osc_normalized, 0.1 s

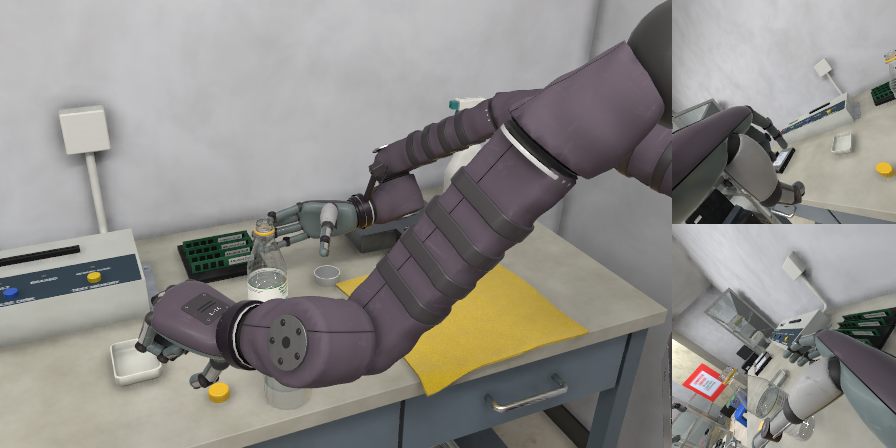R 776 -177 139, 7 99 -11, 100 -7 -2, 114, tips 15 -23 138, 21 106 141, 4 106 141, -13 107 136, -28 109 119. L 726 206 202, 53 -13 -84, -81 20 -55, 33, tips 15 -7 140, 15 -77 140, 7 -35 79, -9 -32 70, -22 -32 62. Camera 330 684 682, 34 -82 -46, -92 -39 0

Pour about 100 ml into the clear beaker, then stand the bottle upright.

[-0.003, -0.029, 0.074, -0.060, 0.003, -0.003, -0.99, 0.000, 0.000, 0.000, 0.000, 0.000, 0.000, 0.000, 0.000, 0.000, 0.000, 0.000, 0.000, 0.000, 0.000, 0.000, -0.002, 0.001, 0.001, 0.000, 0.000, 0.000, 0.41, 0.000, 0.000, 0.000, 0.000, 0.000, 0.000, 0.000, 0.000, 0.000, 0.000, 0.000, 0.000, 0.000, 0.000, 0.000]
